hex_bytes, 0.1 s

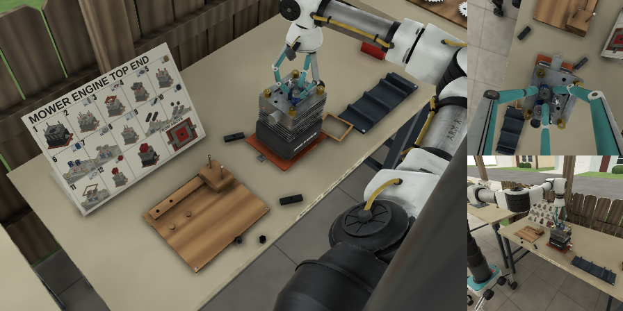R 162 790 841, 0 100 0, -52 0 85, 34, tips 0 -23 200, 21 12 200, -20 12 200. Base. Camera 1024, 0 79 62, 100 0 0

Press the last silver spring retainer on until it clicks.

801800810800800800CFC800800800800800800800800800800800800
